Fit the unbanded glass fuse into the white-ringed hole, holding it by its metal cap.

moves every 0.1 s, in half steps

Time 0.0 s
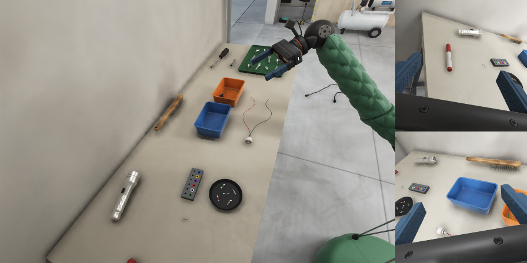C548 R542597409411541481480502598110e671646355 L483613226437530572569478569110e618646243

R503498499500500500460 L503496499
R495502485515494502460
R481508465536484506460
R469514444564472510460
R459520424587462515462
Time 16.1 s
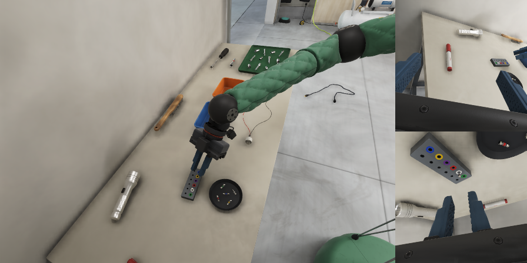C548 R483635331458579456573501432022e617581415 L483613226437530572569478569110e618646243

R527462525e514488523
R517478515
hold
hold
L503496499
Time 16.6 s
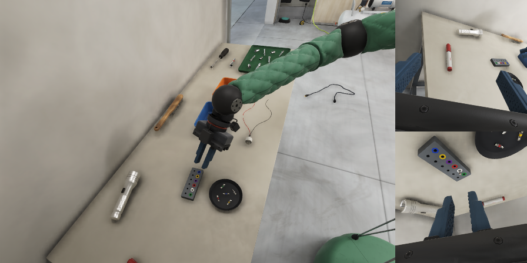C548 R486631334458579455573500432022e620579419 L483613226437530572569478569110e618646243

L503496499
hold
hold
hold
hold
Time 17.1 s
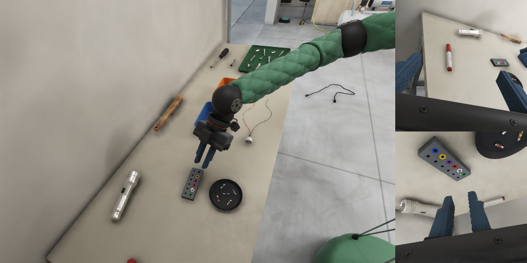C548 R486631334458579455573500432022e620579419 L483613226437530572569478569110e618646243

hold
hold
hold
hold
hold
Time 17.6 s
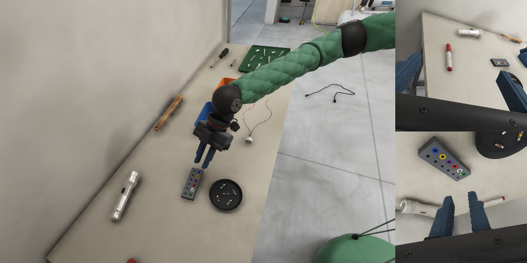C548 R486631334458579455573500432022e620579419 L483613226437530572569478569110e618646243

done
